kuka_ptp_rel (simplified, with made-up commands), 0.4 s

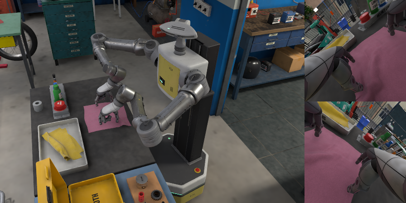R joints 66 67 -69 138 -133 92 -80, 460 -216 24, -2 0 -100, 96 -27 -2, 53, tips 11 3 134, 16 98 136, 7 47 80, -11 43 71. L joints 72 34 -85 131 34 -89 98, 506 -38 25, -1 0 -100, -97 26 1, 53, tips 11 -3 134, 16 -99 136, 7 -47 80, -11 -43 71. Torso joints 614. Base. Camera 930 1114 1108, -42 -67 -61, -86 51 3

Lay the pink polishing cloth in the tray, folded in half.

R: PTP_REL {A1 -0.78, A2 -0.37, A3 -0.66, A4 -0.41, A5 -1.27, A6 -0.46, A7 0.11}
R: GRIP(53.3)
L: PTP_REL {A1 -0.57, A2 -0.24, A3 -0.78, A4 -0.74, A5 -0.98, A6 0.67, A7 0.00}
L: GRIP(53.7)
SET_torso({t1 -1.3})
